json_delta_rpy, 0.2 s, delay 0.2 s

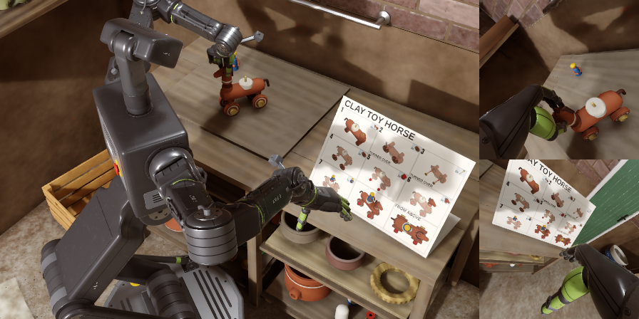R 354 -348 197, 0 0 -100, 100 0 0, 96, tips 15 -12 123, 21 106 124, 4 106 125, -13 107 122, -28 104 102. L 397 350 190, 1 2 -100, -10 -99 -2, 23, tips 15 -29 124, 24 -68 125, 6 -67 125, -10 -42 56, -22 -42 51. Base. Camera -204 -1163 1359, 28 66 -70, 91 -41 -3

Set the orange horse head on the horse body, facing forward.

{"left": {"position": {"x": -0.6, "y": 0.4, "z": -4.6}, "grip": 0.09}}
